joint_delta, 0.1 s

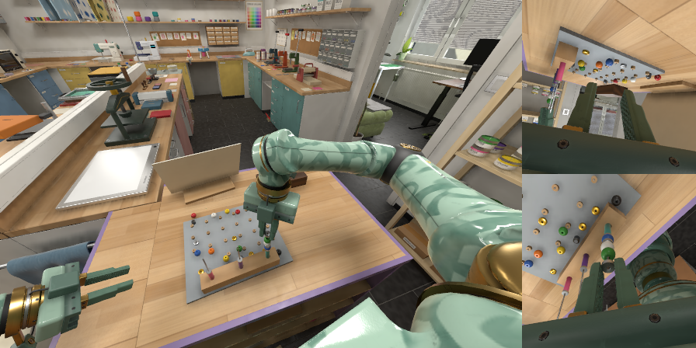R joints 76 46 -70 129 131 -120 -12, 336 -148 170, -12 13 -98, -72 -70 0, 15. L joints 89 72 -114 119 -55 27 101, 403 185 112, 21 -79 -57, 97 26 -1, 30. Torso joints 357. Base. Head -25 41. Camera 136 -36 553, 69 -32 -65, -43 -90 0

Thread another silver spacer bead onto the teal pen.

R483503500502481505492486 B500500500
